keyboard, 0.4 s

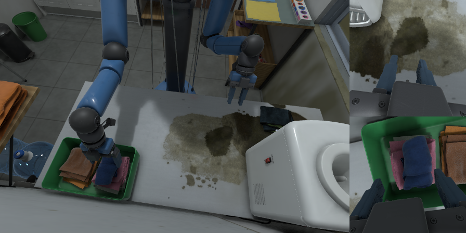R -248 629 130, -1 95 -31, -99 3 14, 92. L 276 588 380, -8 85 -53, -99 0 15, 36. Base. Camera 1540, 2 89 46, 100 -2 0

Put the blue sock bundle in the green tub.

R> d1 r3 w10 k1
